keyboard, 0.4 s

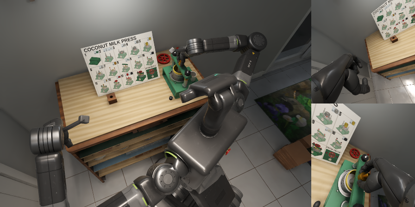R 155 772 799, -2 100 0, -14 0 99, 21, tips 16 30 124, 24 64 125, 5 67 126, -10 41 58, -21 41 52. L -322 657 286, 0 100 -1, 59 -1 -81, 21, tips 17 -22 107, 17 -72 108, 6 -43 74, -10 -40 66, -22 -39 60. Base. Camera 977, 1 83 55, 100 -1 0

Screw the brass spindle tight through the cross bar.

R> w1 e42 l1 x15 thumb -1 0 0 ring -1 1 -1 L> a1 w1
